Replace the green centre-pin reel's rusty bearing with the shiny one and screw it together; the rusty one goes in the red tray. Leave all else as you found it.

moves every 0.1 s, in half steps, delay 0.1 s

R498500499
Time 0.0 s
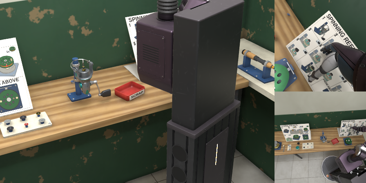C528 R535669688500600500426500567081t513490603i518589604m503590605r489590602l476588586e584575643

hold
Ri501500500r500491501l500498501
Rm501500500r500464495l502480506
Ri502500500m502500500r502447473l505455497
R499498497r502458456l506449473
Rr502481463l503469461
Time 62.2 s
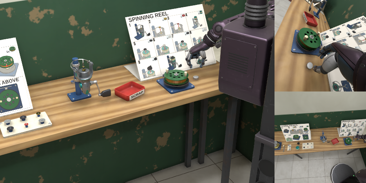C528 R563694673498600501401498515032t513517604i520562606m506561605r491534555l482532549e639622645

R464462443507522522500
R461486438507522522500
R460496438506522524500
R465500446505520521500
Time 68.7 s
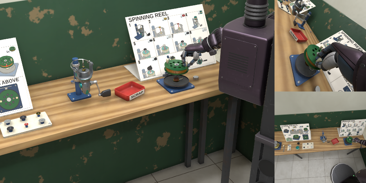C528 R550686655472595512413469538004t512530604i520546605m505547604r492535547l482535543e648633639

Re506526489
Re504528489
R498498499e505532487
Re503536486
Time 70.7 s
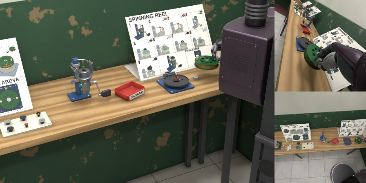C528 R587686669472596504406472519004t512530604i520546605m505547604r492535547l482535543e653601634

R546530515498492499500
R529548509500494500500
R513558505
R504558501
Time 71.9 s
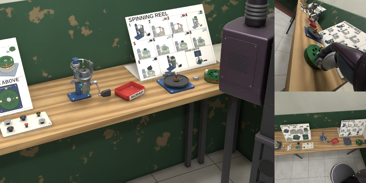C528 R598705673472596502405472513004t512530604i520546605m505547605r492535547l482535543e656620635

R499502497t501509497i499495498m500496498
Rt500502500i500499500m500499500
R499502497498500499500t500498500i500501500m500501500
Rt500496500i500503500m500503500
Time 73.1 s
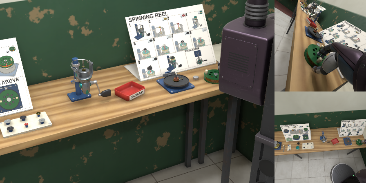C528 R598706673473596501405473514035t513515604i520562605m505562605r492534554l482532548e656621635

R494452498l500500501
R486430497501502498500l500500501
R471424491500504496500
R438442483499508491500l500501501
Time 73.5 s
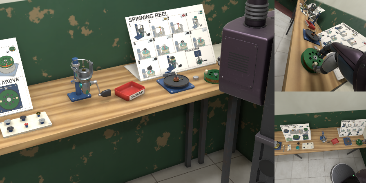C528 R597697673473596502405473514033t513517604i520562605m505561605r492534555l483532549e653610636

R408468478496512488500
R390488475497516486500
R388498474497516486500
R386500474497516486500
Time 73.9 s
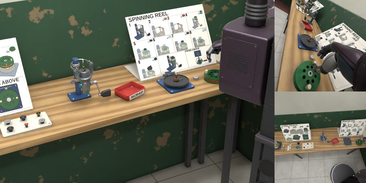C528 R581689669481598502404481522033t513517604i520562605m505561605r492534556l482533550e647602638

R388500474497516486500
R390500475499516487500
R392500476499516487500
R402502477498514489500
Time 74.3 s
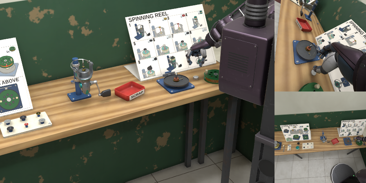C528 R558690664492600501406492533033t513517604i520562605m505561605r492534556l482533550e632603645

R415502481497512490500
R442500484498508493500
R463498490499506497500
R483498494
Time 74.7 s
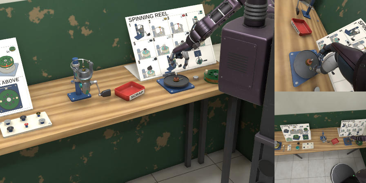C528 R542690660500600500409500541033t513517604i520562605m505561605r492534556l482533550e614602648

hold
hold
hold
hold
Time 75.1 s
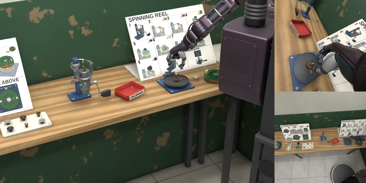C528 R540690659500600500409500542033t513517604i520562605m505561605r492534556l482533550e612602648

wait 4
R500500500
hold
R501500498
hold
hold
R499518497503500499500
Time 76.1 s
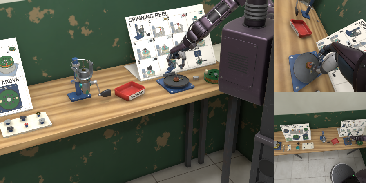C528 R540690659500600500409500542033t513517604i520562605m505561605r492534556l482533550e612602649

R499538497e479522505
R498550499e452506501
R499548497e427486494
R501544498500502500500e417478488
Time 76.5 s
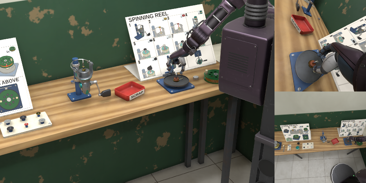C528 R540698660500600501409500542032t513517604i520562605m505561605r492534556l482533550e607604649

R501534496e417482483
R501518496500500500500e441486486
R500506496e471496493
Re494496498
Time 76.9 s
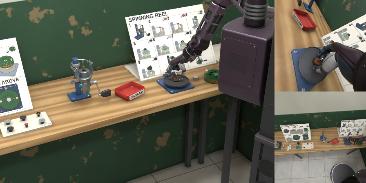C528 R540704659501600501409500542033t513517604i520562605m505561605r492534556l482533550e592601646

hold
R501498498
Rt500504500i500496500m500496500
hold
Rt500504500i500496500m500496500
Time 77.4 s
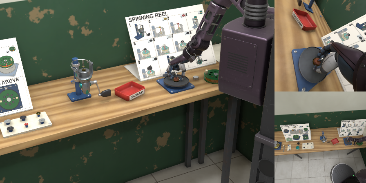C528 R540704659500600501409500542031t513517604i520561605m505561605r492534556l482533550e591601646

Rt500503500i500496500m500496500
Rt500503500i500496500m500496500
Rt500503500i500496500m500496500
Rt500504500i500496500m500496500
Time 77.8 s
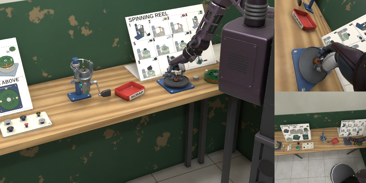C528 R540704659500600501409500542020t513522604i520555605m505554605r492534556l482533550e591601646

Ri500496500m500496500
Rt500499500i500499500m501500500
Rt500504499i499499499m500498499r500500499l500500499
Rt501509498i499497499m500496498r500500498l500500498
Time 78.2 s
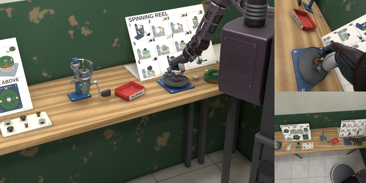C528 R540704659500600501409500542018t513523605i520553605m505553605r492534556l482533550e591601646

Rt501512497i499495499m500495498r500500497
R499496497i499495499m500495498l501500498
R499488497t500511497i499494498m500494498r500500498l501500498
R499476497r500500498e511484498
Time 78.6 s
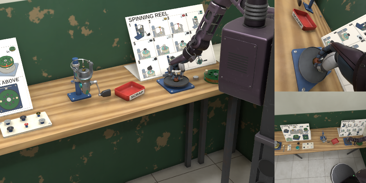C528 R540704659500600501409500542015t513525604i520553605m505552605r492534553l483533548e591601646

R499466497i499494498r500500498l500500498e516480498
R499462497t501511497r500500498l500500498e520476497
R499462497t502509498i499496499r500500498e517476496
R499462497t501504499i500499500r500500498l500500498e517474494
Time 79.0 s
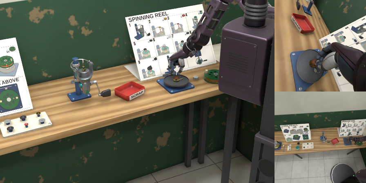C528 R540698659501600500409500542004t513532603i519548604m505548603r492534550l483533546e593597645

R500464500i500499500e514474492
R501470498t500503499i500498500m500499500r499501499l500501499e511478494
R501482498t499497502i501500501m500499502r499500507l500500506
Rt499497503i501500502m500499502
